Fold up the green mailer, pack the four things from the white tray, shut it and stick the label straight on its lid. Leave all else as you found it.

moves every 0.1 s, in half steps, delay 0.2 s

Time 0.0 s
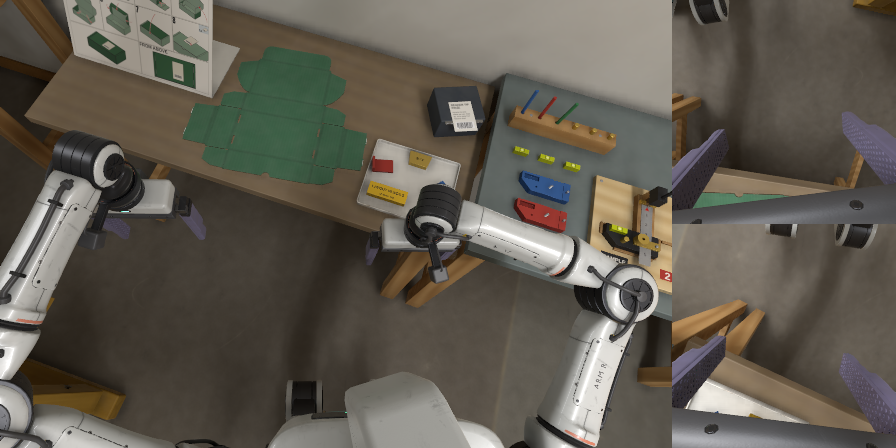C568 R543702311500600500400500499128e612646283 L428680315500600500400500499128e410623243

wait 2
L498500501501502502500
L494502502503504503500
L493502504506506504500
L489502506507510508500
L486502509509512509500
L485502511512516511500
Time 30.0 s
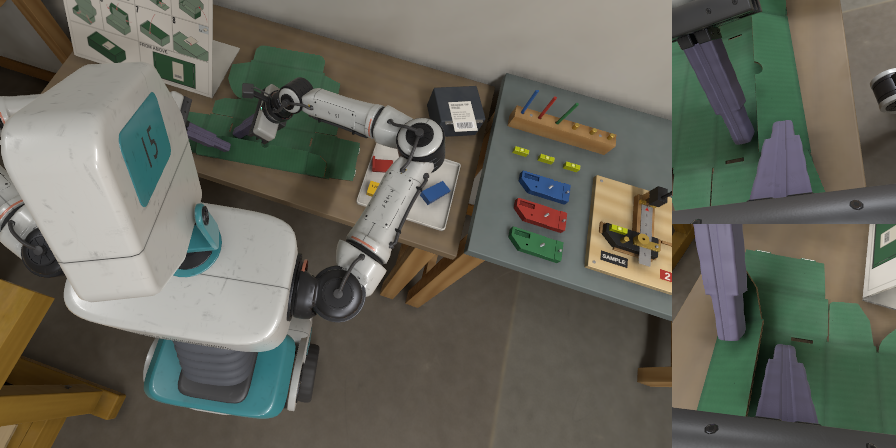C568 R445729404438577514518497598000e546658353 L440725391568573504483521404000e330659354

hold
hold
hold
hold
hold
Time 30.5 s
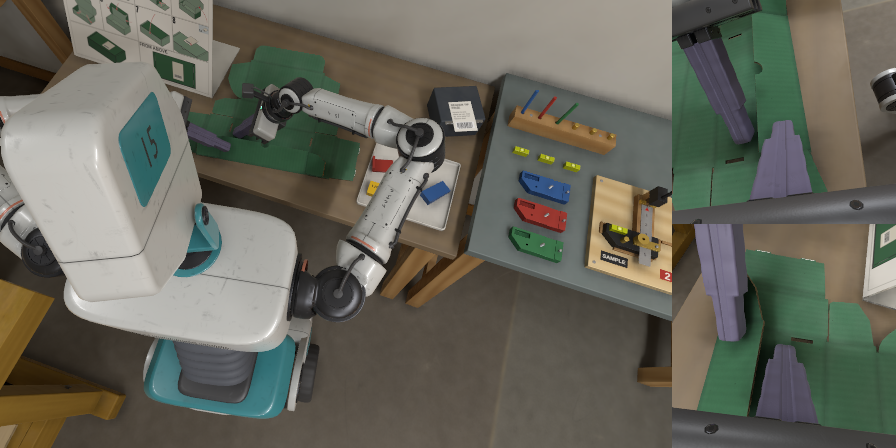C568 R445729404438577514518497598000e546658353 L440725391568574505483521404000e330659354

hold
hold
hold
hold
hold
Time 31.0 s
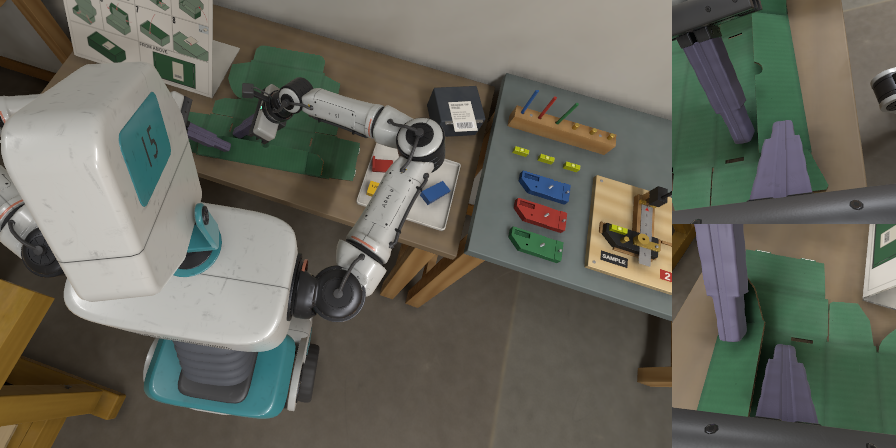C568 R445729404438577514518497598000e546658353 L440725391567574505483521404000e330659354

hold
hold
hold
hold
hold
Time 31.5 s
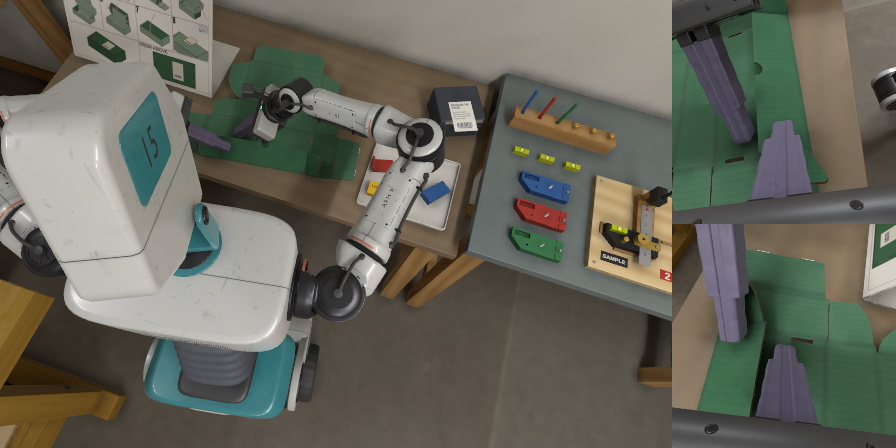C568 R445729404438577514518497598000e546658353 L440725391567574505483521404000e330659354

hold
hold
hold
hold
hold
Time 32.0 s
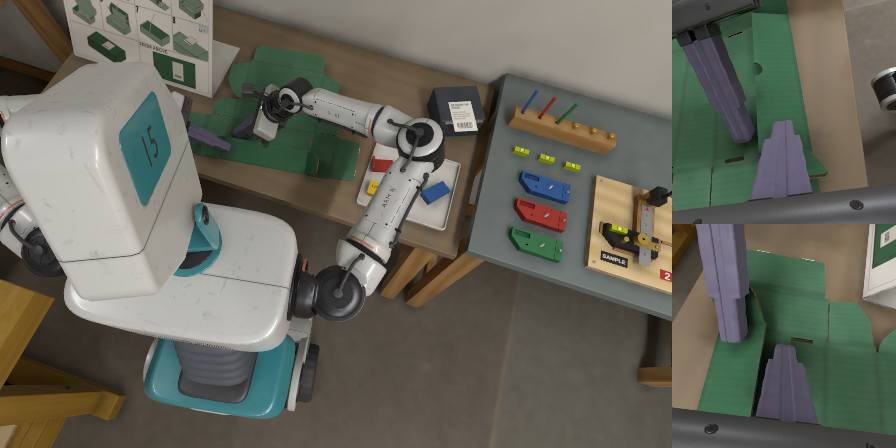C568 R445729404438577514518497598000e546658353 L440725391567574505483521404000e330659354

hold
R501530491 L499514503
R501524497 L499512498
R507502502e494494502
R517472507e503480495 L499514498
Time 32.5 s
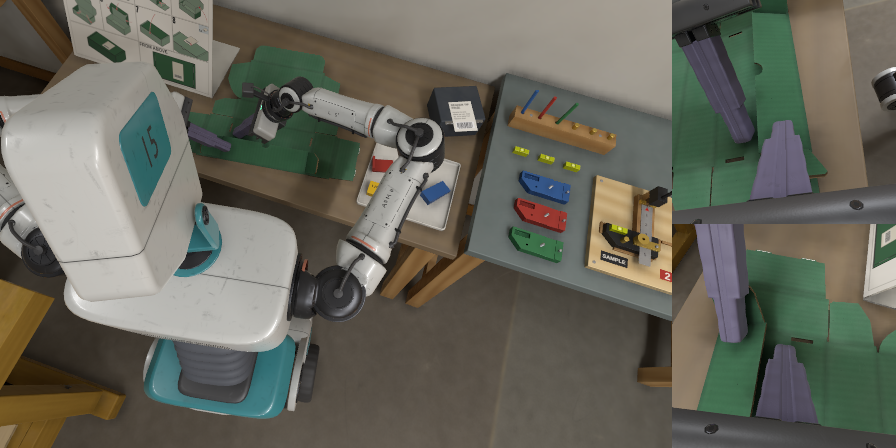C568 R445729404438577513517498598000e546659353 L440725391567574505484522404000e330659354

R534440518
R547430528500502500500
R560454541501510504500
R572478552503518508500
R578494556503518509500
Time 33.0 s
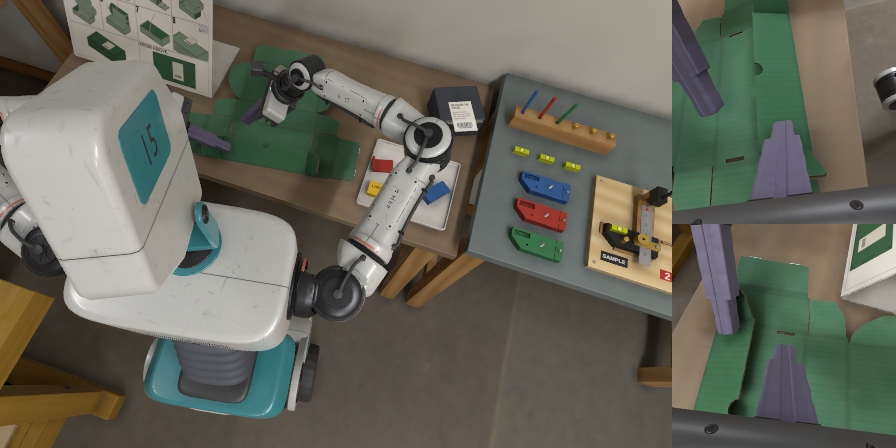C568 R453717409439578512519499598000e549655351 L440725391567574506484522404000e330659354

R579498560503516509500
R578498558503516508500
R578498558502518506500
R578498558503518508500
R578498558504516507500e512514492
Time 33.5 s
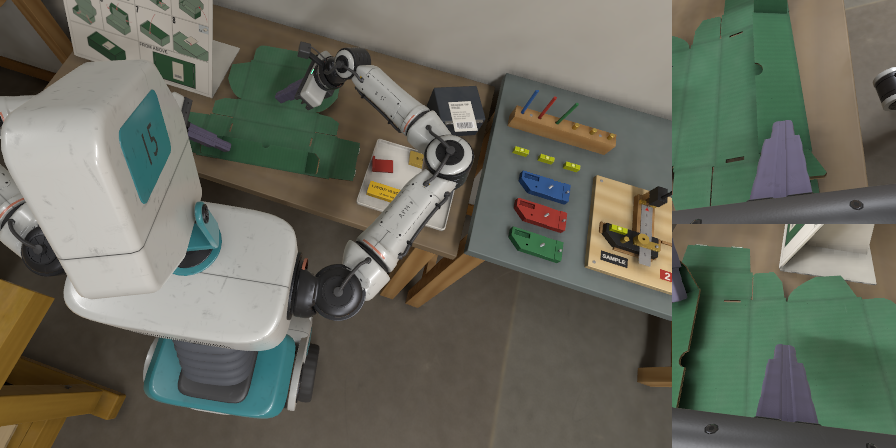C568 R475714424436573524535499594000e558660345 L440725391567574506484522404000e330659354

R578500558504516507500e507510496
R577498559503516508500e503514497
R578502558503518508500
R573508560504520507500
R556530561504514505500
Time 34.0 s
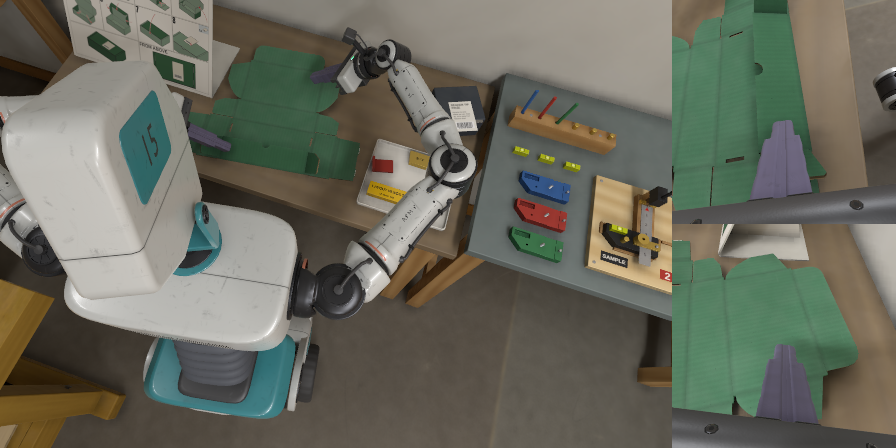C568 R497713440435567537549500587000e561664343 L440725391567574506484522404000e330659354

R537552559
R521562550
R509556539
R503534522
R501512508
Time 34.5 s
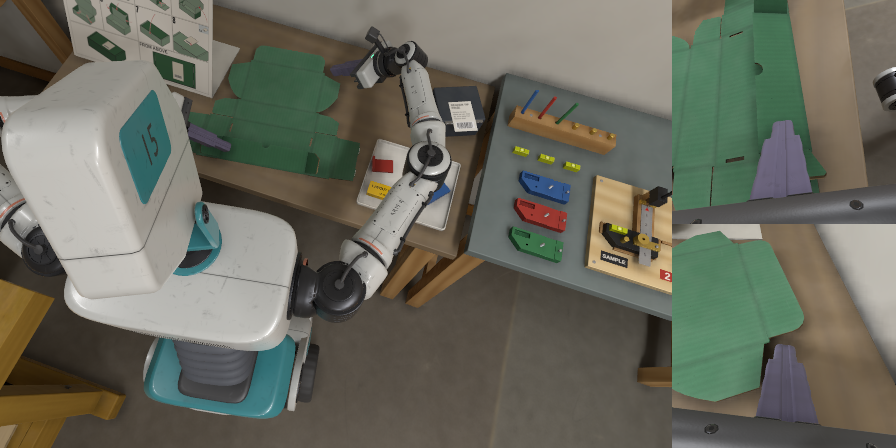C568 R508724455436564542555500583000e553674351 L440726391567574506484522404000e330659354

R501502504
hold
R496502501
R483502506
R468502511
R452504514
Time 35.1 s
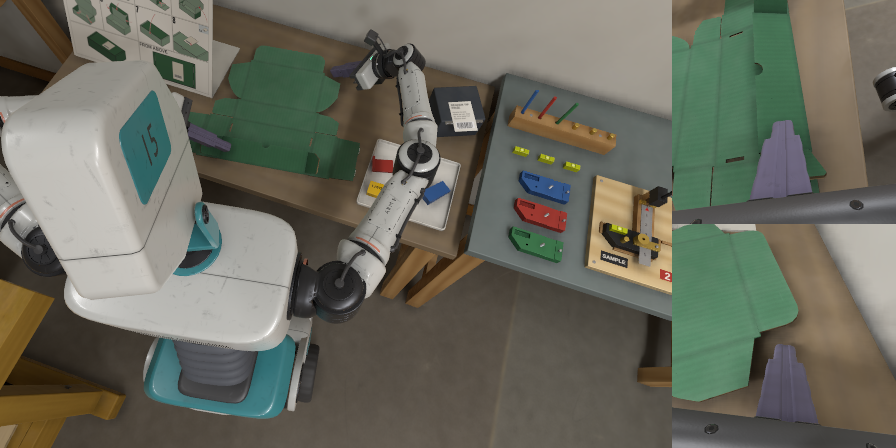C568 R508727457436564543556500583000e548676353 L440726391567574506484522404000e330659354

R446498516
R453468510
R465434497500498500500
R477418480498494501500
R483414468498490501500
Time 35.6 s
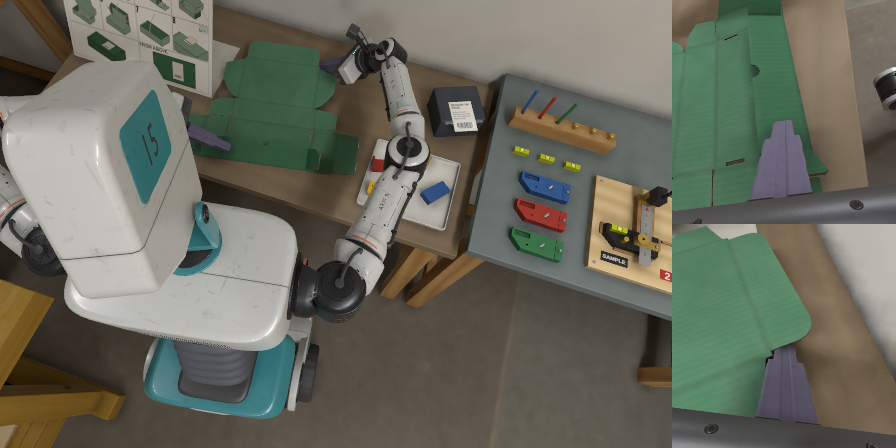C568 R497724460437564543556499583000e543675356 L440726391567574506484522404000e330659354

R489416460500488500500
R490418453500486500500
R490424444499486503500e532456475
R487432437499484503500
R487440430500484500500
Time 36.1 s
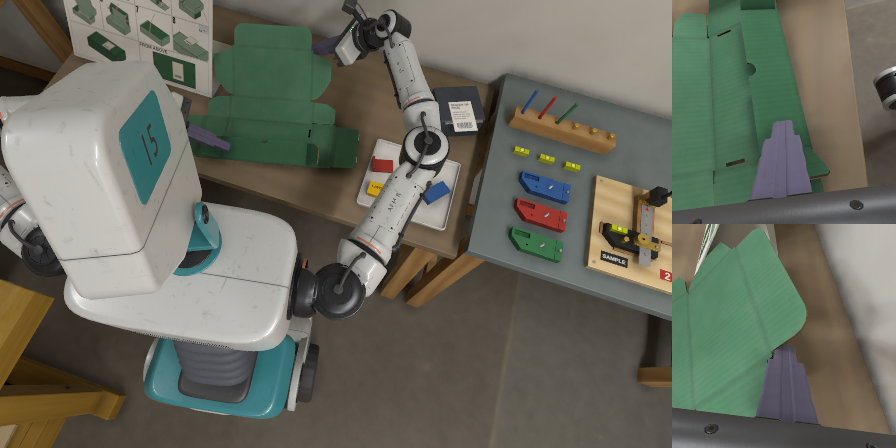C568 R492701451433565537548500588000e550663352 L440725391567574506484522404000e330659354

R486448427500484500500
R486456420500482500500
R485464417498482501500
R483470413499482503500
R483478411499482503500
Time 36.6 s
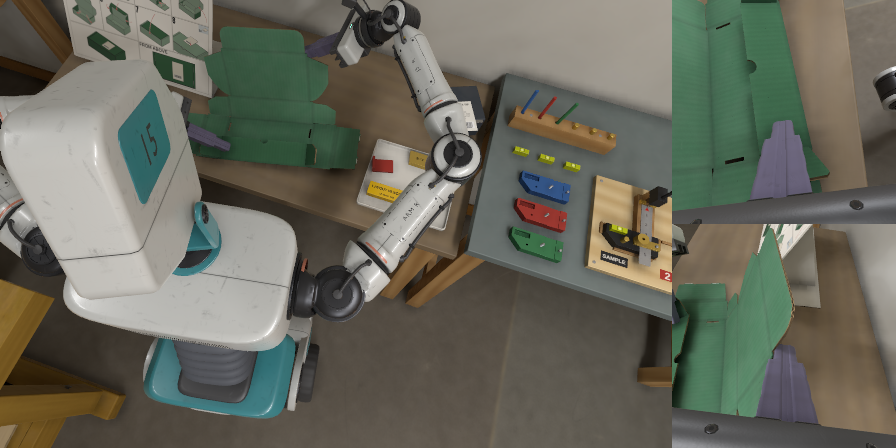C568 R489685431429565527535499594000e560654342 L440725391567574506484522404000e330659354

R485488410498484501500e532492458
R482498409498486501500
R482508409498490501500
R483516413498492501500
R485518423
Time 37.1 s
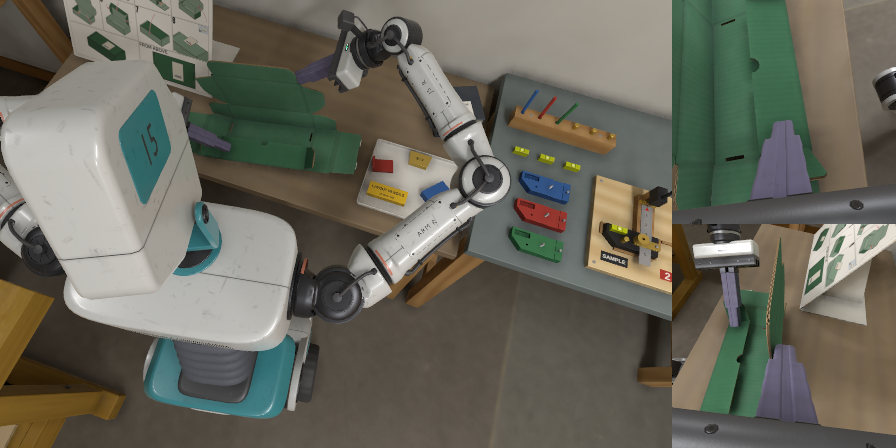C568 R484680406425564516521500598000e570653330 L440725391567574506484522404000e330659354

R488520439
R493512466
hold
R498502501
hold
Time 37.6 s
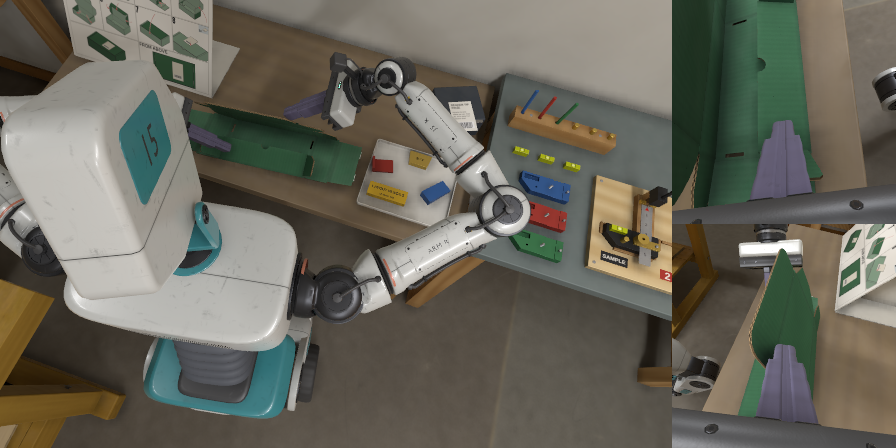C568 R481684387424564514518500598000e577656319 L441725391567574506484522404000e330659354

R500500506
R504492530500502500500
R510484560500506500500e480484530
R513484584500508500500e473484540
R516486598500510500500e466484549
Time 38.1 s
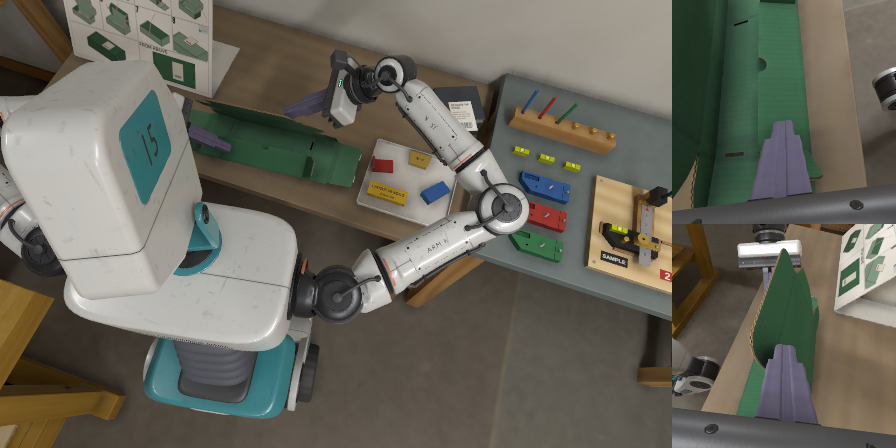C568 R482683390424564514518500598000e576656321 L441726391567574506484522404000e330659354

R518496604500514500500e463490553
R520506605500516500500
R524518604502518499500
R531526599501518497500
R542538589499518498500
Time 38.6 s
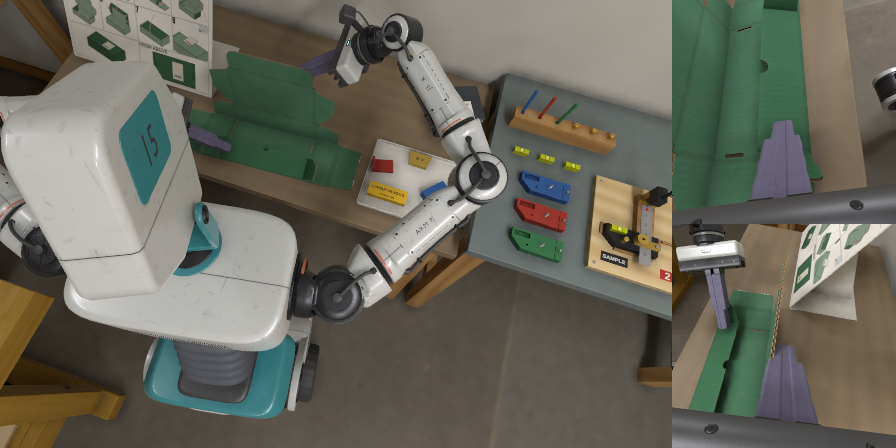C568 R486681416426564521528501596000e567653334 L441726391567574506484522404000e330659354

R554548579500520500540
R564552559499518503540
R568554532493512504540
R565552487487504511540
R563548447480498515540
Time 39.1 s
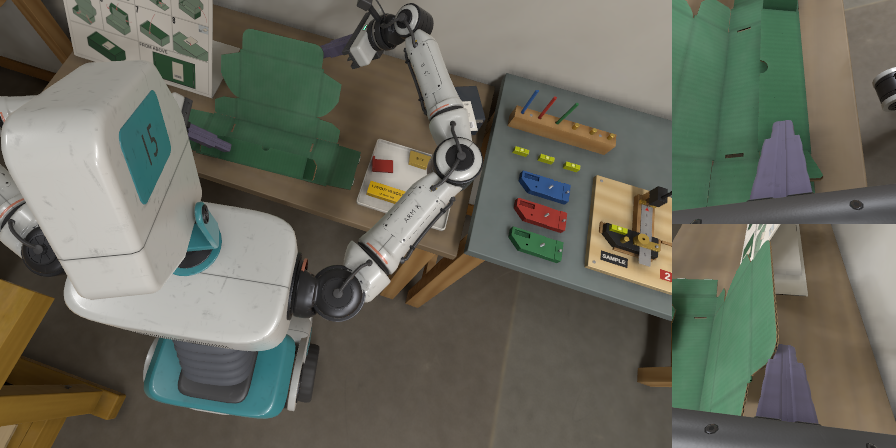C568 R499691437430564532543502590000e560658343 L441726391567574506484522404000e330659354

R559544430477494518525e535528465
R551546426475492519500e527526474
R534560432476492516500
R511572439480492515500
R475568456484490514500
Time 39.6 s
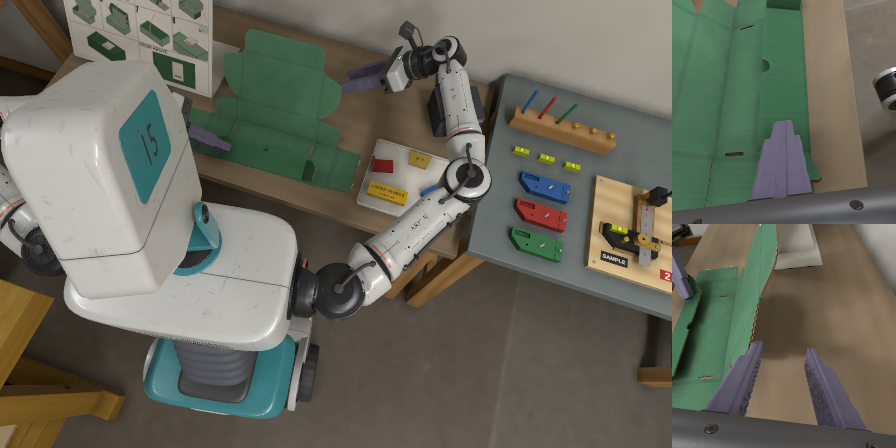C568 R516704425421558519540525588048e568667337 L441726391567574506484522404000e330659354

R441556475489488510500
R415540491494486508500
R403524501498486507500
R410518507500488506500
R420516508501490504500
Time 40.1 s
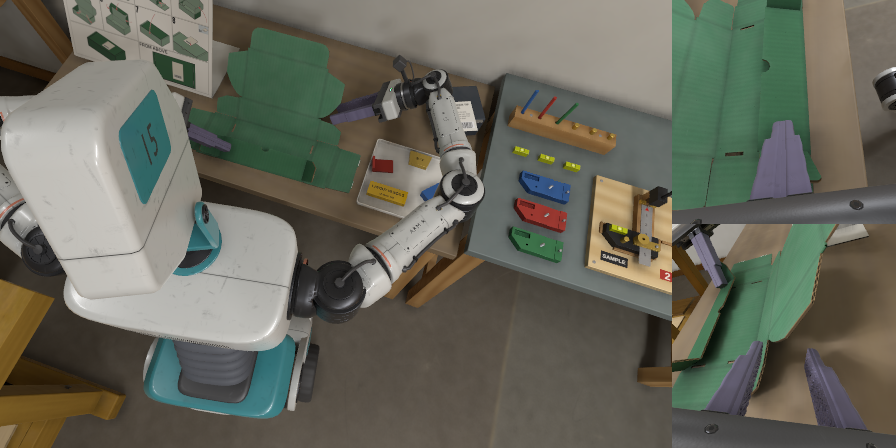C568 R506720414413549504527540587048e567677337 L441726391567574506484522404000e330659354

R434514505501492504500e472504524
R446508503501494502460
R469500502500496500460
R486494496500498500460
R496494495
